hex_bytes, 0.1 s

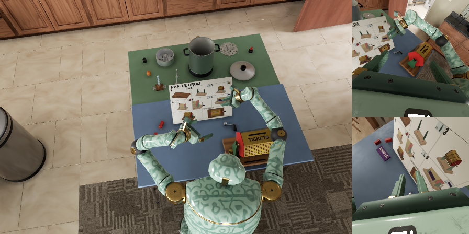R 245 1538 962, -68 71 18, 24 -1 97, 28. L 89 1314 665, 71 48 51, 63 -14 -76, 110. Base. Camera 1758, -3 87 49, 100 4 0

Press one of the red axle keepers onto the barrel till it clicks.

800800800800800800BF98008008008008008000007AE8A68BB
